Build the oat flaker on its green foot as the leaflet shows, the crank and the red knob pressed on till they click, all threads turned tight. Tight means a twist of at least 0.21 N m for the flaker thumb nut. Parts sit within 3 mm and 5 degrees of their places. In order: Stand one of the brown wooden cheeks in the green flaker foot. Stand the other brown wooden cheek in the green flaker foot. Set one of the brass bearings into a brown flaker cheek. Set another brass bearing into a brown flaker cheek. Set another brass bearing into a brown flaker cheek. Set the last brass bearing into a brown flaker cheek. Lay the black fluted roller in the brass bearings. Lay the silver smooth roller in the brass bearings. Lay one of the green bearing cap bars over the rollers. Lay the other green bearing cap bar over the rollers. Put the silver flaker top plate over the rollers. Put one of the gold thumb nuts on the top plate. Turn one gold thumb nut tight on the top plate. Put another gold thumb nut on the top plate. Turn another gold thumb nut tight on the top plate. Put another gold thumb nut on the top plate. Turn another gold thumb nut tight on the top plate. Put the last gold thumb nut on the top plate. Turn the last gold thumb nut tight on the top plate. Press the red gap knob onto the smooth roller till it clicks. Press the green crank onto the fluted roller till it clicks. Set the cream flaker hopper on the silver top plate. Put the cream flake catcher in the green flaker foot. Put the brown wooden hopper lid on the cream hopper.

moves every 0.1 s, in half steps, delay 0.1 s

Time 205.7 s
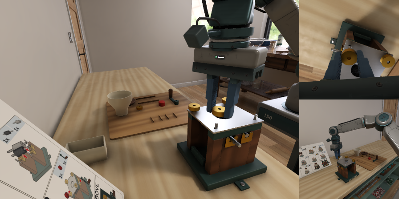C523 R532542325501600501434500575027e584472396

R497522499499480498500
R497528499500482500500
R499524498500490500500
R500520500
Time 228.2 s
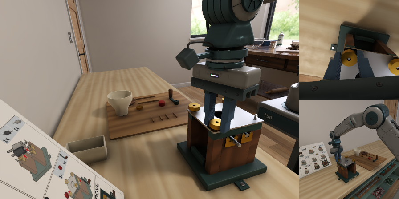C523 R531549325500600500441500581037e607464361

R500502500500406500500
R502500499500394500500
R502498499500390500500
R500500500500388500500
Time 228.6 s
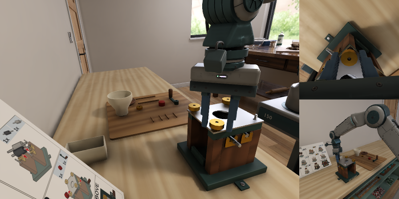C523 R532549325500600500403500525037e605463365

R500502500500388500500
R501500502500388500500
R503500501500388500500e485500525
R501500502500388500500
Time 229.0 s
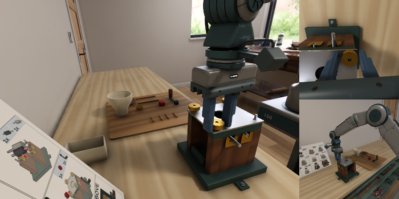C523 R532549325500600501415501447037e603463369

R501500502500388500500
R500498500500388500500
R500500500500388500500
R500500500500388500500
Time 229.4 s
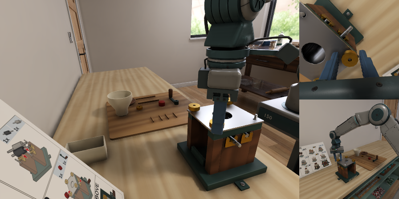C523 R532549325500600500480501402037e600463374

R501500502500388500500
R501500502500388500500
R499502503502388499500
R498500501502388499500
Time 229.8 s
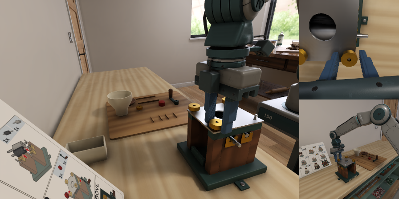C523 R532550325501600500558500418037e597464378

R500500500500388500500
R500500500498388501500e482506527
R500500500500388500500
R498500501500388500500
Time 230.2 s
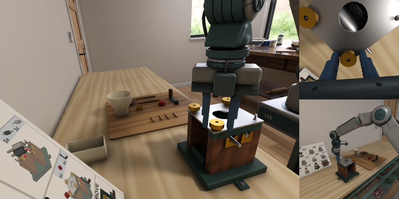C523 R532550325501600500599499486037e594465383

R500500500500398500500
R500500500500414500500
R500500500500448500500
R500500500500480500500
